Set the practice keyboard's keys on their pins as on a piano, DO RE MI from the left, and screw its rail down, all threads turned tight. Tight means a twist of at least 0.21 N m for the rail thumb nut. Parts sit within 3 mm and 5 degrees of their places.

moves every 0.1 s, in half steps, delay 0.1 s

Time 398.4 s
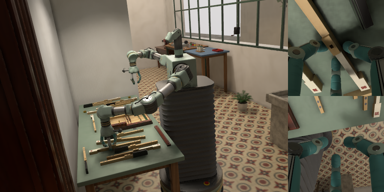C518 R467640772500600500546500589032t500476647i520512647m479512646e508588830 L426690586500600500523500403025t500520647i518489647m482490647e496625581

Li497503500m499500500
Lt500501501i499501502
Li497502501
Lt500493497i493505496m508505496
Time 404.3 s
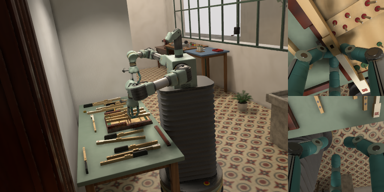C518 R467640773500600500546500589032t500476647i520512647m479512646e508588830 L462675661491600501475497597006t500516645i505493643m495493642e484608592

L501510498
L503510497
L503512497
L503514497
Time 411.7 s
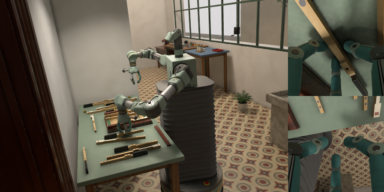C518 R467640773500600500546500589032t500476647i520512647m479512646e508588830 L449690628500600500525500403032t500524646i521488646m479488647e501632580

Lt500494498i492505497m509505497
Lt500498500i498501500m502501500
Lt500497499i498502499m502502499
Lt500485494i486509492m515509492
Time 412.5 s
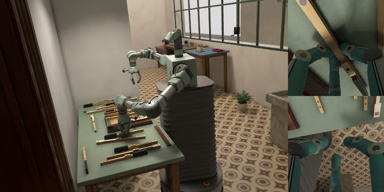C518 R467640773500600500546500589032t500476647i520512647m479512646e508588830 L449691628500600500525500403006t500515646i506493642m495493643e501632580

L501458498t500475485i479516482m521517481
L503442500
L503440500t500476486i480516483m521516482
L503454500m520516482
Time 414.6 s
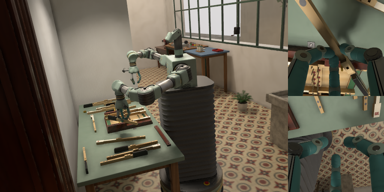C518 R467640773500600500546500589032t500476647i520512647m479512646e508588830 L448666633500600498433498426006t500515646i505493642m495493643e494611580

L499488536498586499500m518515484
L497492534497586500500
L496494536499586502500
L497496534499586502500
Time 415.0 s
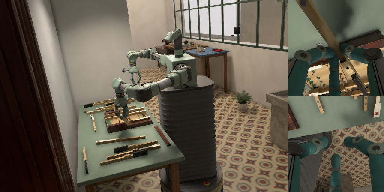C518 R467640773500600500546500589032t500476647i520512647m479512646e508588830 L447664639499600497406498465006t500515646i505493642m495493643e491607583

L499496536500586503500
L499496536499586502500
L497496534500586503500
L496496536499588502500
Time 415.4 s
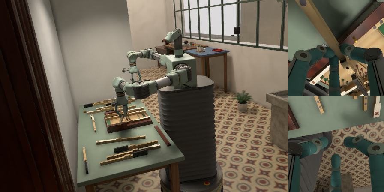C518 R467640773500600500546500589032t500476647i520512647m479512646e508588830 L446664644497600498401497513006t500515646i505493642m495493643e488604587

L497498534500586503500
L496498536500586503500
L497500534502586501500
L497502534500586500500
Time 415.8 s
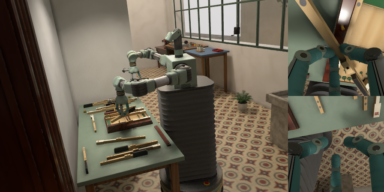C518 R467640773500600500546500589032t500476647i520512647m479512646e508588830 L445664651495600500419496558006t500515646i505493642m495493643e485601590

L497506534500588500500
L497510534500586503500
L497526531500574503500
L499542528502558501500
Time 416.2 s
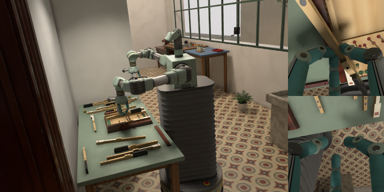C518 R467640773500600500546500589032t500476647i520512647m479512646e508588830 L444666656495600502456496590006t500515646i505493642m495493643e483599594

L500548518502536501500
L502542510
L502526501
hold
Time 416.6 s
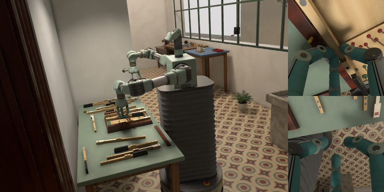C518 R467640773500600500546500589032t500476647i520512647m479512646e508588830 L444673660495600504475495597006t500515646i505493642m495493643e481603597

hold
hold
hold
L501496498500500497500
L498494499501500493500
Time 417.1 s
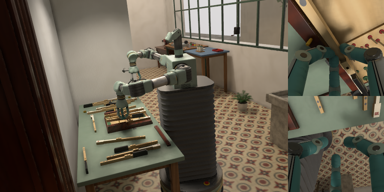C518 R467640773500600500546500589032t500476647i520512647m479512646e508588830 L444674660495600504475495597006t500515646i505493642m495493643e481604597

L498496499
L500500497
L501506498
L503510497499500502500
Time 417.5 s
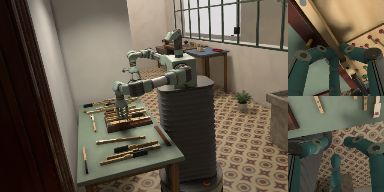C518 R467640773500600500546500589032t500476647i520512647m479512646e508588830 L443674660498600504475496597006t500515646i505493642m495493643e480604598

L503512500
L503512500
L503512500500500503500
L503512497
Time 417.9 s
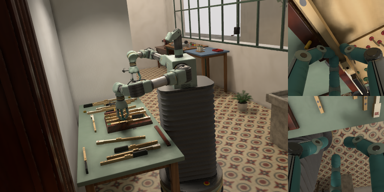C518 R467640773500600500546500589032t500476647i520512647m479512646e508588830 L443677660497600503475496597006t500515646i505493642m495493643e480605598

L503512497500500503500
L503510497
L501510498
L503508500499500502500
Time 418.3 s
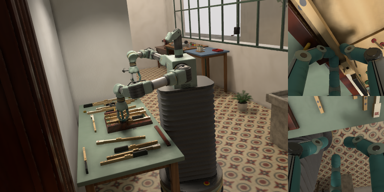C518 R467640773500600500546500589032t500476647i520512647m479512646e508588830 L443679659496600503475496597006t500515646i505493642m495493643e481606598

hold
hold
hold
L501498498
hold
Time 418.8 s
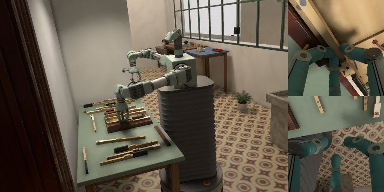C518 R467640773500600500546500589032t500476647i520512647m479512646e508588830 L443680660496600503475496597006t500515646i505493642m495493643e480607598

hold
Lt500488494i490508493m510508493
Lt500501500i499500500m501500500
Lt500502500i501499500m499499500
Lt500502500i502499500m498499500
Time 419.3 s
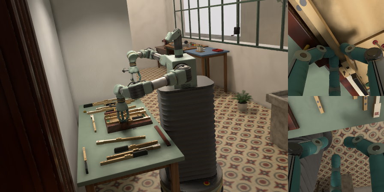C518 R467640773500600500546500589032t500476647i520512647m479512646e508588830 L443680660496600503475496597009t500517646i506492643m494492643e480607598

Lt500502499i503498499m497498499
Li502499500
Lt500502500i505499501m495498501
Li505499502m495499502
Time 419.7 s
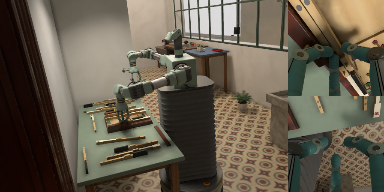C518 R467640773500600500546500589032t500476647i520512647m479512646e508588830 L443680660496600503475496597014t500519646i509491643m491490643e480607598

Lm495499502
Lm496499502
hold
Lm497499501
hold
Lm497498501
L504496498t500503500i504498501m494497502
L504478498i507497502m491497503
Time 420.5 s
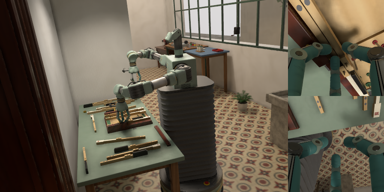C518 R467640773500600500546500589032t500476647i520512647m479512646e508588830 L443680660496600503475496597020t500520646i513490644m486490644e480607598

L504454495502496501500i509497502m490496503
L503428487502478501500i508497503m493498502
L505416473500456500500t500501500i503499501m499500500
L508430460498432499500m502501499
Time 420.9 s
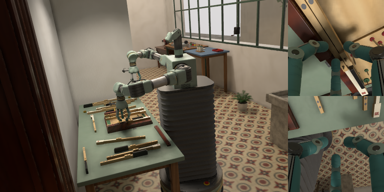C518 R467640773500600500546500589032t500476647i520512647m479512646e508588830 L443675659495600503473496596033t500523646i521487646m477487647e481604597

L509452450498416499500i499501499e519490469
L509474442500408497500e523508464
L511486438501404498500i499501500
L510492435501404498500
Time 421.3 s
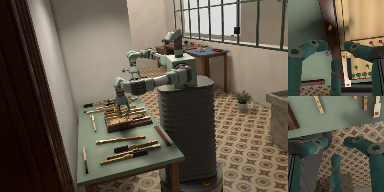C518 R467640773500600500546500589032t500476647i520512647m479512646e508588830 L444666652495600500436497577033t500524646i521488646m479487646e484600592

L512496437501404498500
L511498438500406497500
L511500438500404497500
L511500438500404497500
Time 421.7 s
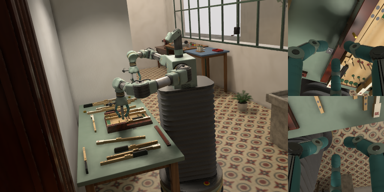C518 R467640773500600500546500589032t500476647i520512647m479512646e508588830 L446665642497600499405497533032t500524646i521488647m479487646e489603585

L511500438501404498500
L512500437500404500500
L511500438500404500500
L511504438500404500500
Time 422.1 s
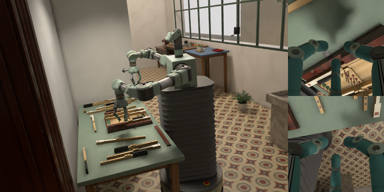C518 R467640773500600500546500589032t500476647i520512647m479512646e508588830 L447665632499600498402498479032t500524646i521488647m479487646e494605579

L511504438503406500500
L511506438503406500500
L511508438503404500500
L511512438500404500500
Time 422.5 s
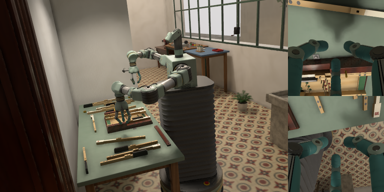C518 R467640773500600500546500589032t500476647i520512647m479512646e508588830 L449666621500600499431499427032t500524646i521488647m479487646e502609573

L511518441500404500500
L510526445502408501500
L509536450502414501500
L508542462502434501500
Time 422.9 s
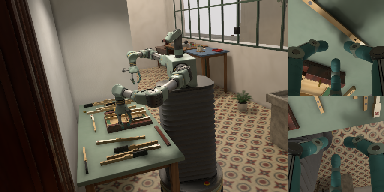C518 R467640772500600500546500589032t500476647i520512647m479512646e508588830 L450669612500600499472499404032t500524646i521488647m479487646e506613570

L505542475500456500500
L503528490
hold
hold
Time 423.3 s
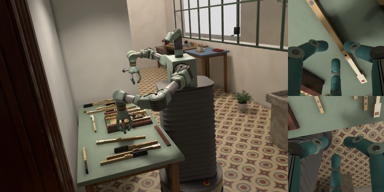C518 R467640772500600500546500589032t500476647i520512647m479512646e508588830 L451676607500600500503500400032t500524646i521488647m479487646e510618568

hold
hold
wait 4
L502512504
L501530508
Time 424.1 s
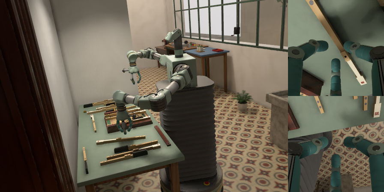C518 R467640772500600500546500589032t500476647i520512647m479512646e508588830 L451676607500600500503500400032t500524646i521488647m479487646e510618568

L502554510
L502568507
L502564504
L502550501
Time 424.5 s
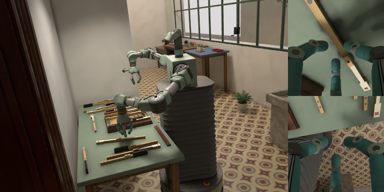C518 R467640772500600500546500589032t500476647i520512647m479512646e508588830 L451684609500600500503500400032t500524646i521488647m479487646e509622569

L503528500
hold
L503502500
Lt500497500i496502500m503502500
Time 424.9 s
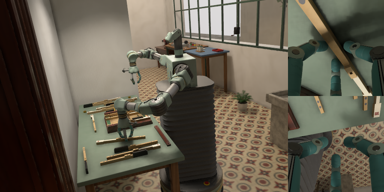C518 R467640772500600500546500589032t500476647i520512647m479512646e508588830 L451690609500600500503500400032t500524646i521488647m479487646e510625570

Lt500489500i490506500m510506500
hold
Lt500494498i491505496m508505497
Lt500486491i480512486m518511487
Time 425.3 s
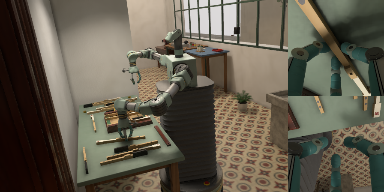C518 R467640772500600500546500589032t500476647i520512647m479512646e508588830 L451690609500600500503500400018t500517647i515491647m485491647e510625570

Lt500477485i472518476m527517478
L502494501m524516480
L502478501t500475485i478517480m522516481
L502458501t500475484i478517479m522516480
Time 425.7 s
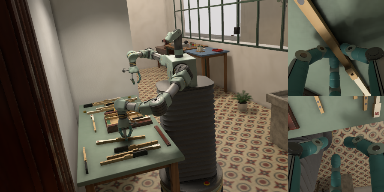C518 R467640772500600500546500589032t500476647i520512647m479512646e508588830 L451690609500600500503500400007t500516645i505493642m494493642e510625570

L503442500
L503440500
L503454500
hold
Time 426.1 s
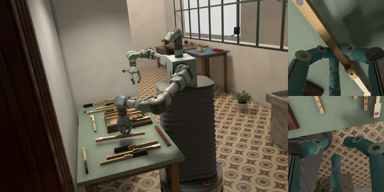C518 R467640772500600500546500589032t500476647i520512647m479512646e508588830 L451683609500600500503500400006t500516645i505493642m494493642e509622569

hold
hold
hold
L503502500499498504500
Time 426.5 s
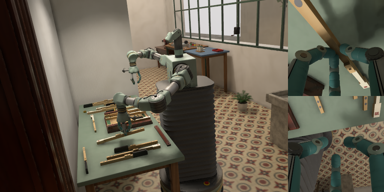C518 R467640772500600500546500589032t500476647i520512647m479512646e508588830 L451680609500600500503500400006t500515645i505493642m495493642e509620569

L503510500501500508500
L506522500501500514500
L507530501500502518500
L508534499499500523500
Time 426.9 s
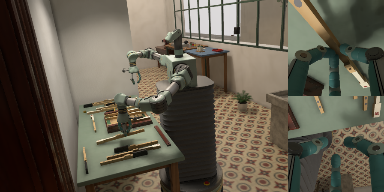C518 R467640772500600500546500589032t500476647i520512647m479512646e508588830 L451682609497600500503500400006t500515645i505493642m495493642e511621568

L506534500498500524500
L506526500500500518500
L504518501500502513500t500481489i482514485m517513486
L503508500t500493497i494505496m506505496
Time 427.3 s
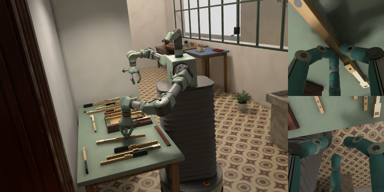C518 R467640772500600500546500589032t500476647i520512647m479512646e508588830 L451688609485599499503500400006t500515645i505493642m495493642e516626566

Lt500501500i501500500m499500500
Lt500502500i502499500m498499500
Lt500503500i502499500m498498500
Lt500503500i503498500m497498500
